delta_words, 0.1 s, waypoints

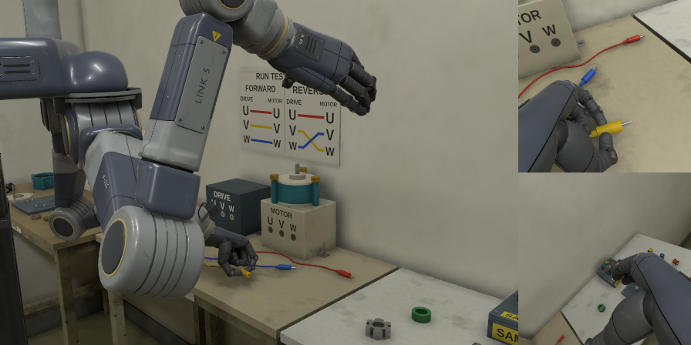R 98 47 759, 16 56 81, 96 12 -27, 96, tips 15 -12 123, 21 106 124, 4 106 125, -13 107 122, -28 104 102. L -50 516 1139, 29 90 -33, -75 0 -66, 1, tips 18 -35 106, 19 -57 108, 6 -45 63, -10 -41 57, -22 -41 51. Base. Camera 1299, -1 22 97, 100 3 0

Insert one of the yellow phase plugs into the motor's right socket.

R away 1 tipaway 0 L right 0 tipaway 1 close 1t501490495i502510494m500500500r500500500l500500500 B500500500
